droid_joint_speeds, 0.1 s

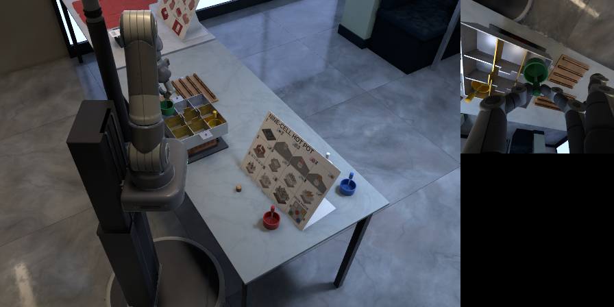R joints -88 18 9 115 -24 45 -47, 29 517 1073, 6 17 -98, -78 63 6, 11, tips 0 -19 175, 30 107 171, 0 14 178, -30 108 170. Torso joints 843. Base. Camera 334 -921 2199, -1 69 -73, 100 1 0

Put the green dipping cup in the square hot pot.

[0.05, 0.16, 0.03, -0.05, 0.05, -0.04, -0.05, 1.00, 0.000, 0.000, 0.000, 0.000, 0.000, 0.000, 0.000, 0.000, 0.000, 0.000, 0.000, 0.000, 0.000, 0.000, 0.000, 0.00]
